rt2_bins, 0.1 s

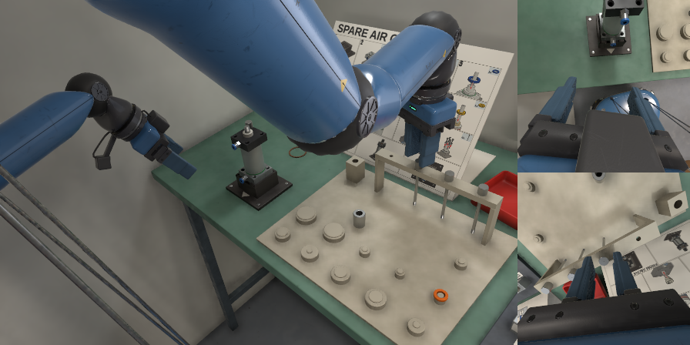R 610 -187 942, 0 0 -100, 46 89 0, 29. L 354 205 954, 46 -20 -86, -39 -92 0, 80. Base. Camera -8 -416 1431, 53 58 -61, 64 -75 -15

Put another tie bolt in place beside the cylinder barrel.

0 128 128 124 128 128 129 175 128 128 128 128 128 128 38 128 128 128
